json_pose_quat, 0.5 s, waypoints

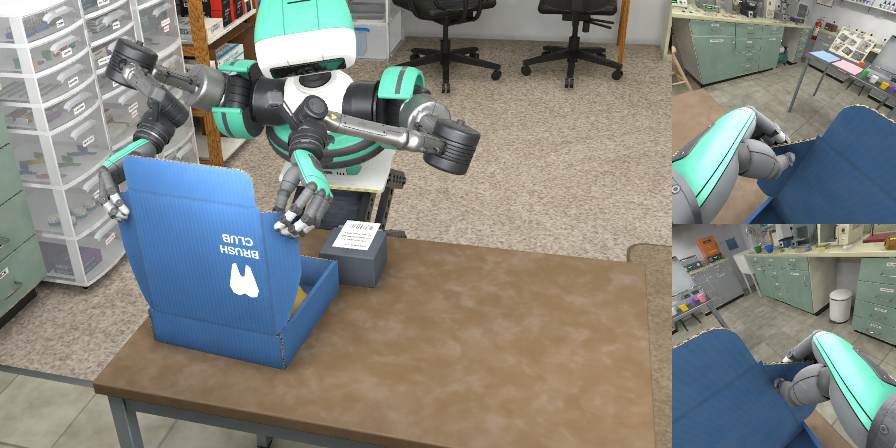R 760 -144 289, 64 42 -64, 54 -84 -1, 0, tips 14 40 123, 21 52 125, 4 57 126, -13 63 122, -27 50 109. L 763 142 294, 65 -40 -65, -53 -85 -1, 0, tips 16 -41 124, 21 -55 126, 4 -56 126, -12 -58 122, -28 -49 109. Base. Camera 1814 587 926, -83 -27 -49, -29 96 -5
{"right": {"position": [0.760, -0.144, 0.289], "rotation": [0.123, -0.870, -0.254, -0.404], "gripper": 0.000, "thumb": [0.014, 0.040, 0.123], "index": [0.021, 0.052, 0.125], "middle": [0.004, 0.057, 0.126], "ring": [-0.013, 0.063, 0.122], "little": [-0.027, 0.050, 0.109]}, "left": {"position": [0.763, 0.142, 0.294], "rotation": [0.112, 0.871, -0.252, 0.406], "gripper": 0.000, "thumb": [0.016, -0.041, 0.124], "index": [0.021, -0.055, 0.126], "middle": [0.004, -0.056, 0.126], "ring": [-0.012, -0.058, 0.122], "little": [-0.028, -0.049, 0.109]}, "base": [0.000, 0.000, 0.000]}

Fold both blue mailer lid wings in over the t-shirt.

{"right": {"position": [0.760, -0.135, 0.288], "rotation": [0.121, -0.874, -0.244, -0.402], "thumb": [0.019, 0.046, 0.122], "index": [0.021, 0.047, 0.124], "middle": [0.004, 0.049, 0.123], "ring": [-0.013, 0.058, 0.121]}, "left": {"position": [0.763, 0.132, 0.293], "rotation": [0.112, 0.874, -0.243, 0.406], "thumb": [0.017, -0.046, 0.122], "index": [0.021, -0.046, 0.123], "middle": [0.004, -0.049, 0.123], "ring": [-0.012, -0.054, 0.120], "little": [-0.028, -0.051, 0.109]}}
